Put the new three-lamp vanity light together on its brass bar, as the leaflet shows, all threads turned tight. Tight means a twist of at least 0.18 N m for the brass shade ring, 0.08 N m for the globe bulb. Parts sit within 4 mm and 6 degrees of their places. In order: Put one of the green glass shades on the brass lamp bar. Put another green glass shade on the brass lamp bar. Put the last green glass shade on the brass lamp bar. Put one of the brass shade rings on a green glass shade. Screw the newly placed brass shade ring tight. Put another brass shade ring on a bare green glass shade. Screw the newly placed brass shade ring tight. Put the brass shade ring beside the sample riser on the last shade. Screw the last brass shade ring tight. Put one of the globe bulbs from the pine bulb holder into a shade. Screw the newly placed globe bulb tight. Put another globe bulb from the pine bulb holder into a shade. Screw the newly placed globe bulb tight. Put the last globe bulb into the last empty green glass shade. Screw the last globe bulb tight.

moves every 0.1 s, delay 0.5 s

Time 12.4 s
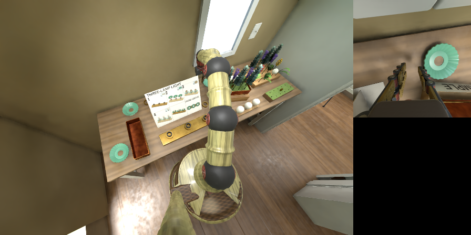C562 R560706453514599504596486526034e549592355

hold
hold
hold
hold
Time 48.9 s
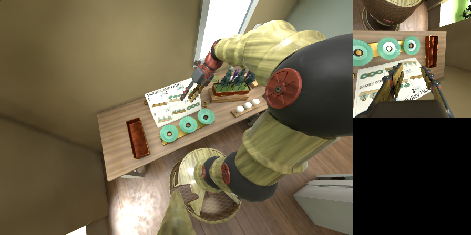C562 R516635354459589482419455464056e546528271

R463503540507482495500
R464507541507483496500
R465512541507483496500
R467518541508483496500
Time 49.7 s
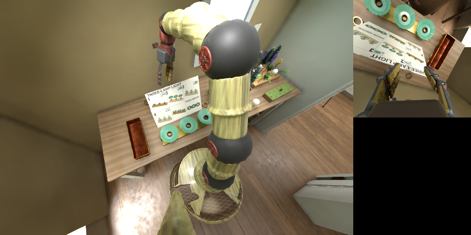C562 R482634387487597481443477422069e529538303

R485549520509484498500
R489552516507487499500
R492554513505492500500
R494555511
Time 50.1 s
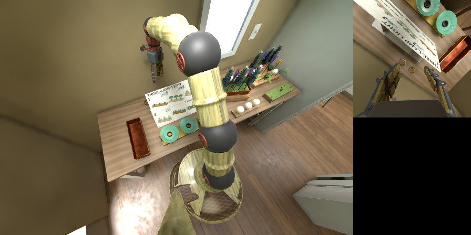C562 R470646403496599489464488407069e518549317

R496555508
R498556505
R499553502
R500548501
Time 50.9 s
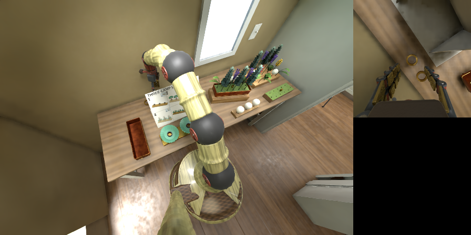C562 R461691415501600499486499401069e505570332

R501501499
hold
hold
hold
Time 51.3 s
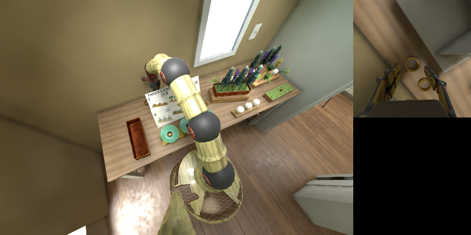C562 R461708415500600500486500401069e503580337

hold
R503498498
hold
hold
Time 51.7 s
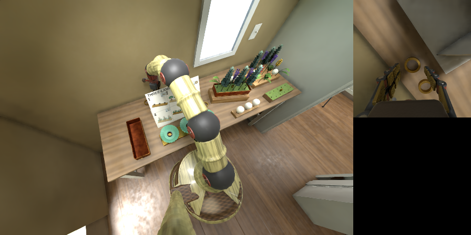C562 R461710415500600500486500401069e502581338

hold
R500509499
R500520499
R501524498
R501517499
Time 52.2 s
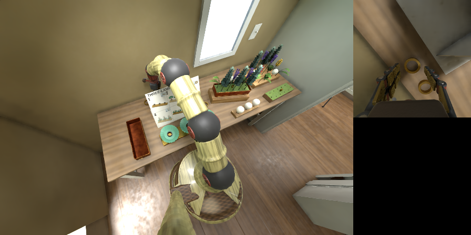C562 R461710415500600500485500401069e503581338

R502508499
R501500499
hold
R501498499500499500479
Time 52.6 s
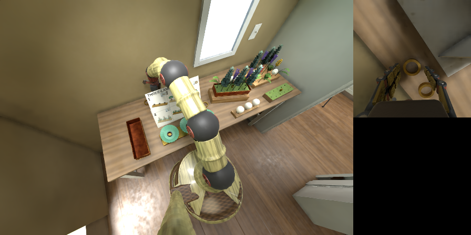C562 R461716415500600500486500401069e502584339

hold
hold
hold
hold
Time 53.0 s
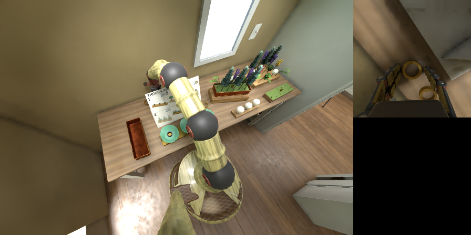C562 R461719415500600500485500401069e501586340

hold
hold
hold
hold
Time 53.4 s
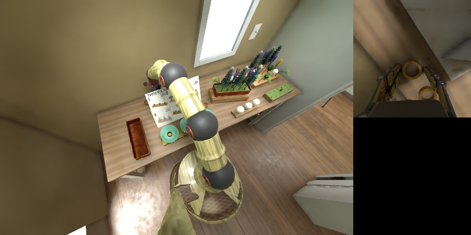C562 R461719415500600500486500401069e501587340

R501498499500500500491
hold
hold
hold
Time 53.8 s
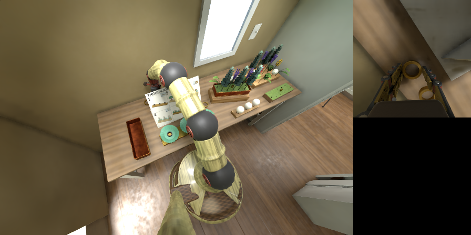C562 R461719415500600500486500401056e501587340

hold
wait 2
R501482499500498500500
R501465499500496500500
R501448499501492501500
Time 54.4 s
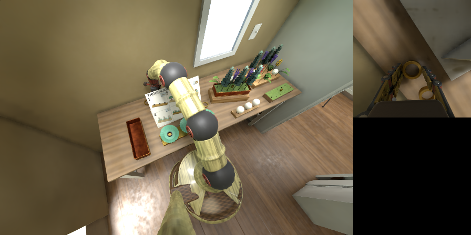C562 R461719415500600500486500401055e501587340

R503444496500488500500
R503440497500486500500
R502441496499486499500
R502441495499486499500
R503441493499486500500
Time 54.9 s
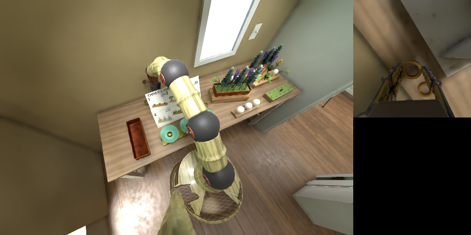C562 R461710415500600500490500400055e502582338

R505440491500486500500
R506440489500486500500
R507442486499487499500
R508444482499487499500
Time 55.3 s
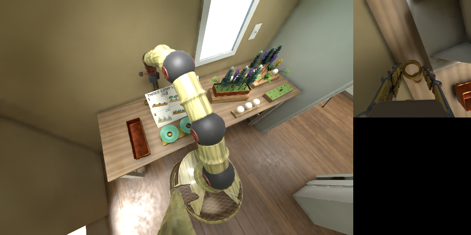C562 R461686414500600501510501401055e506570331

R511448476499486500500
R514453468500486500500
R518466459500486500500
R521480451499486499500
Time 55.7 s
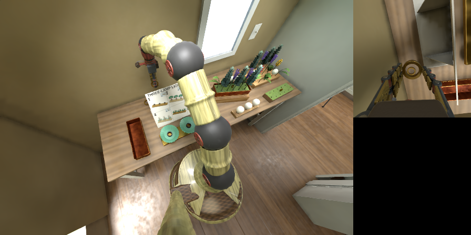C562 R463662410499600501530501405055e510558323

R522492447499486499500
R521497446499486499500
R521499445499486499500
R521499444499486500500
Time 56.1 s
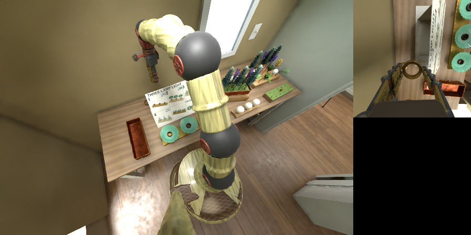C562 R467642399499600501549501413055e516546311

R520499444499487500500
R520499444499487499500
R518500445499486499500
R517504445499486500500
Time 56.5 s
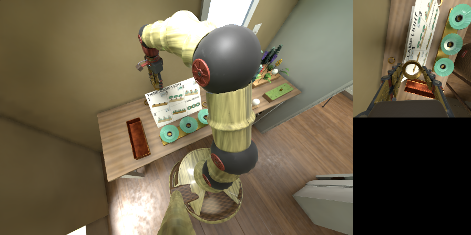C562 R475639378500600501566501425055e525536293

R516516449499486500500
R514529455499487499500
R511541465499488499500
R508548474499491500500
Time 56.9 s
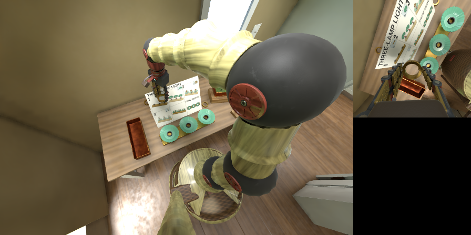C562 R483639355500600501579501439055e534530275

R506553481499495501500
R505554486e482505521
R504554490e478507527
R503553493e475511530
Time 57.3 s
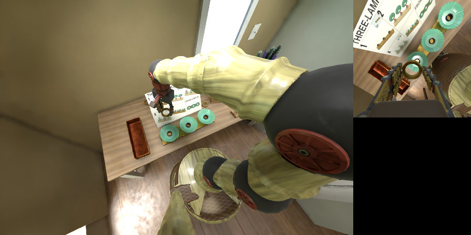C562 R488648335500600501590500456055e542528262

R503549495e475513530
R502541497
R502533498
R501525499
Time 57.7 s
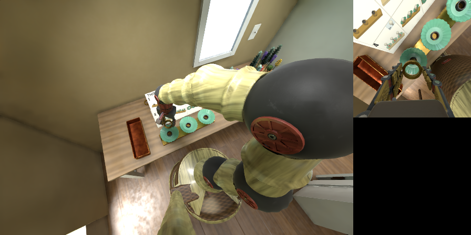C562 R490672328500600500593500462055e538531266

R501513499
hold
hold
hold
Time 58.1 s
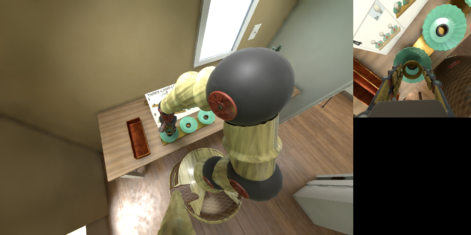C562 R491692326500600500593500462055e529535278

hold
R500500498
R500501496
R500502496
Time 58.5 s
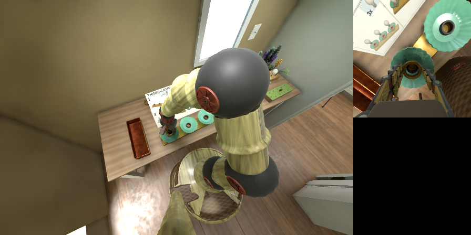C562 R491697326500600500592500462055e525538283

R501503498
R501504499
R501504500500500500500
R501503500
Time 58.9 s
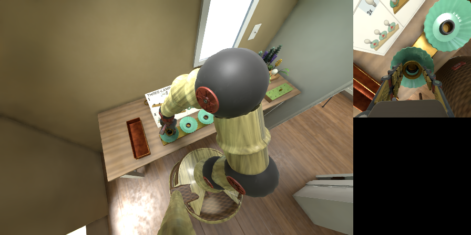C562 R491697325500600500592500462055e525538283

R501503499
hold
hold
hold
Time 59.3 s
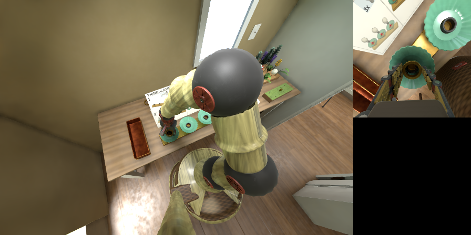C562 R491699325500600500592500462055e524539284

R501499499
hold
hold
R501500499500520500500
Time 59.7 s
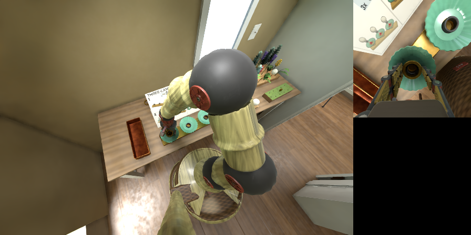C562 R491701325500600500593500462055e523540285

R501500499500541500500
R501500499500550501500
R501500499500550501500
R502500499500550501500
R502500499500551501500
R502500499500551501500
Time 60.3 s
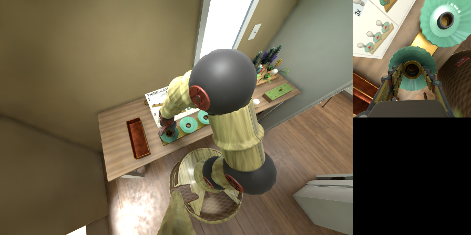C562 R491701325500600500584500445055e522540286

R502500499500551501500
R502500499500551501500
R502500499500547500500
R502500499500530500500
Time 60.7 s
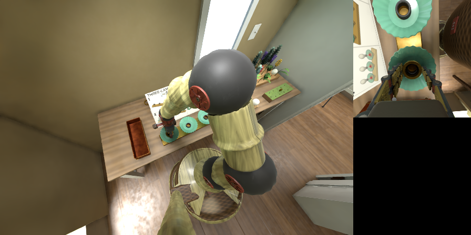C562 R491701325500600500526500403055e522540286

hold
hold
hold
R501498499
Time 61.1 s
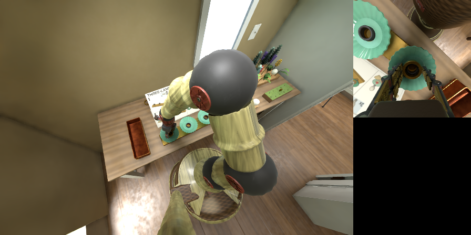C562 R491701325500600500454500411055e523540285

hold
hold
hold
R501498499500500500510
hold
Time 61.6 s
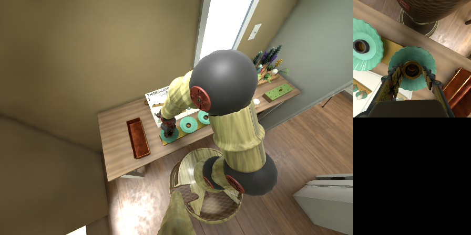C562 R491701325500600501439500420055e523540285

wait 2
R501499500
hold
R501499500500492500500
R502499499500471500500
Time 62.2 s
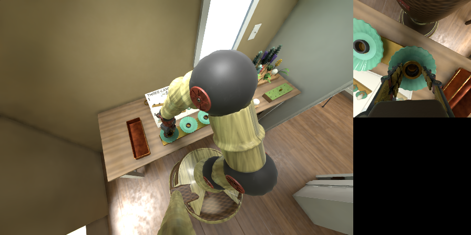C562 R491701324500600500439500420057e523540285

R502499499500452500500
R501499499500445499500
R501498499501444499500
R501499499500443500500
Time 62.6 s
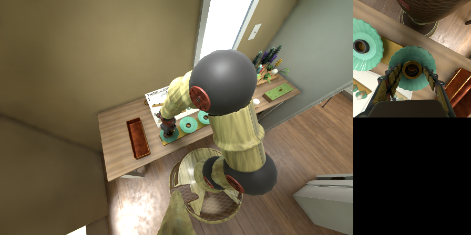C562 R491701325500600500440500420065e523540285

R501499499500443500500
R501498500500444500500
R501498500501444500500
R501498499501443500500
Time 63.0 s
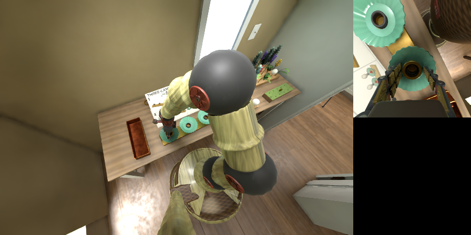C562 R491701325500600500504500400065e522540286

R501499499500443499500
R501498499500444499500
R501498500501444500500
R502498499501444500500
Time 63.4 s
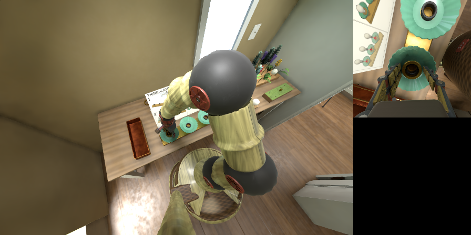C562 R491701325500600500576500435065e523540285

R502499499500444499500
R501499499500443499500
R500499500500443500500
R501498499501444500500
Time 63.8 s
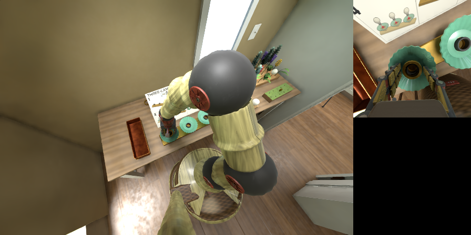C562 R491701325500600500599500512065e522540285

R502498499501444500500
R501498499501443500500
R501499499500443499500
R501499500500444499500
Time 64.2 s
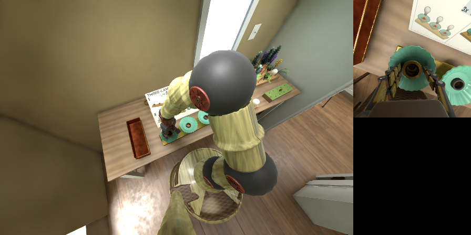C562 R491701325500600500558500582065e522541285

R501499500501444500500
R501498499501444500500
R501498498501444500500
R501498499500444500500
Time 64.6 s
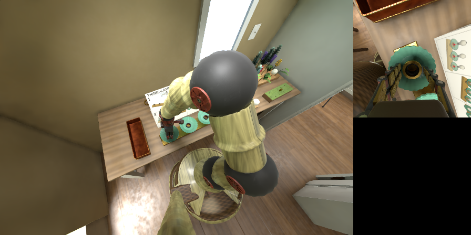C562 R491701325500600500479500598065e523540285

R501499500500443499500
R501499500501443499500
R501498499501452500500
R501498499500474500500
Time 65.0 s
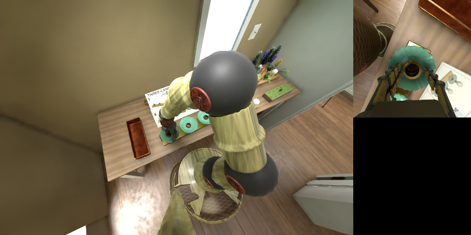C562 R491701325500600500414500551065e523541285

R501498499500492500500
R501499499
R501499499500500500483
hold
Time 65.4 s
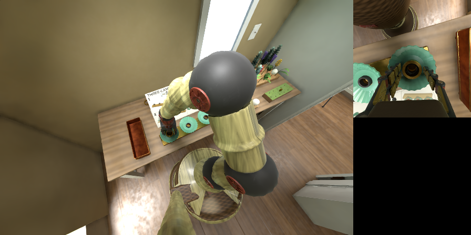C562 R491701325500600500404500472065e523541285

hold
hold
hold
hold
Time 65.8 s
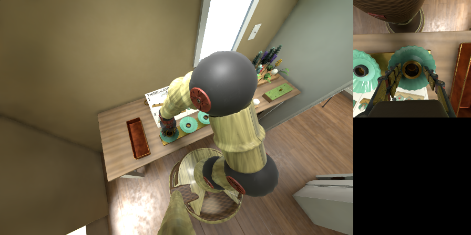C562 R491701325500600500409500458065e523541285

R501498499
hold
R501498499500500500492
hold
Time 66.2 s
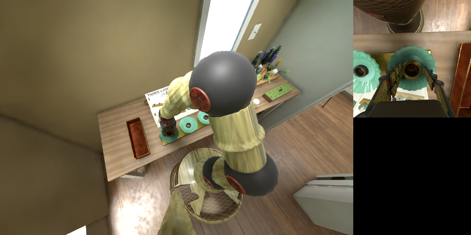C562 R491701325500600500409500458059e523541285

R501498499500509501500
R501498499500530501500
R501498499500548501500
R501498499499555501500
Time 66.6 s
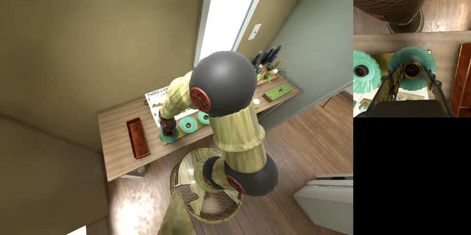C562 R491701325500600500409500458055e523541285

R501498499499556501500
R501498499500557501500
R501498499500557501500
R501498499500557502500
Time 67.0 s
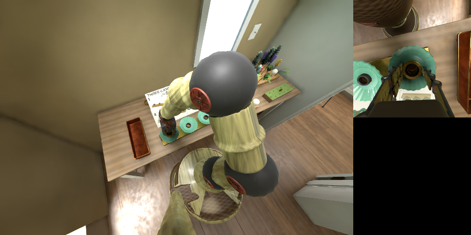C562 R491701325500600500401500485055e523541285

R501498499500557502500
R501498499500556501500
R500498499500556501500
R500498499500556501500
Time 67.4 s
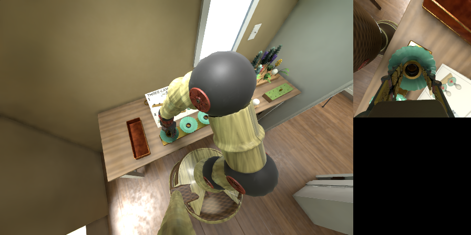C562 R491701325501600500422501563055e523541285

R500498499500557501500
R500498499500557501500
R500498499500556501500
R500498499500556501500
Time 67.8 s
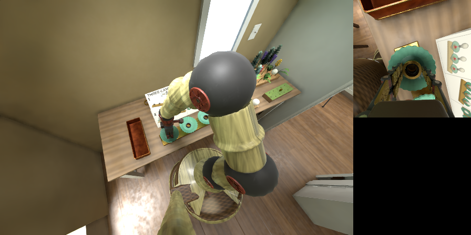C562 R491701325501600500494501600055e523541285

R500498499500557501500
R501498500500557501500
R501498500500556501500
R501498500500556501500
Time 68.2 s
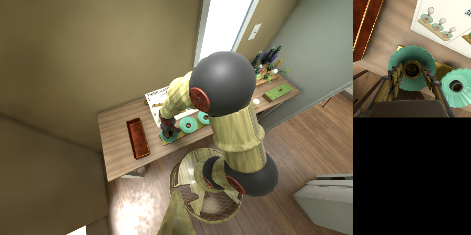C562 R491702325501600500569500572055e522541285

R501498500500556501500
R501498500500557501500
R501498499501557501500
R501498499501556501500
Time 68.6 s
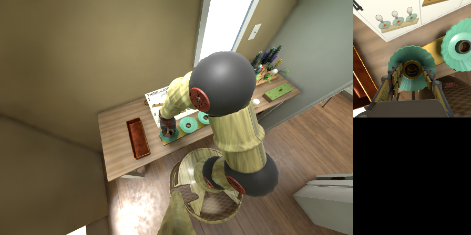C562 R491702325501600500600499497055e522541285

R501498499501556501500e497500502
R501499500500557501500
R501499500500557501500
R501499499500556501500
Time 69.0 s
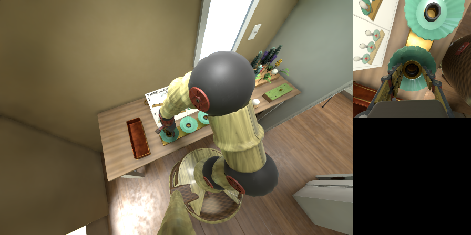C562 R491702325501600499566499425055e523541286

R501499499500548500500
R501498499500527500500
hold
hold
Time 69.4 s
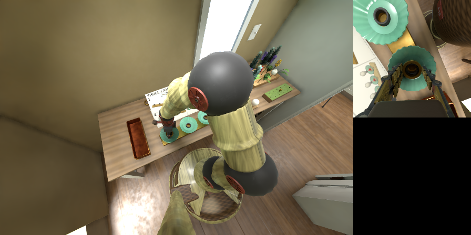C562 R491703325500600499489499401055e522541286

R501498499500500500510
hold
hold
hold
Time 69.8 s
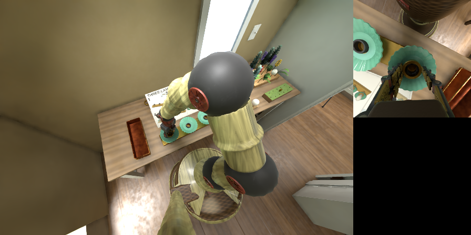C562 R491702325500600500439500421055e522541286

hold
hold
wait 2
R501499500500498500500
R501499499500481500500
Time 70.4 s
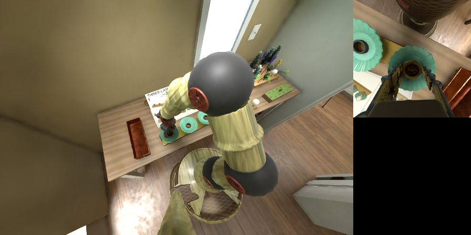C562 R491702325500600500439500421056e522541286

R502499499501460500500
R502498499501447500500
R501498499500444500500
R501498499500443500500
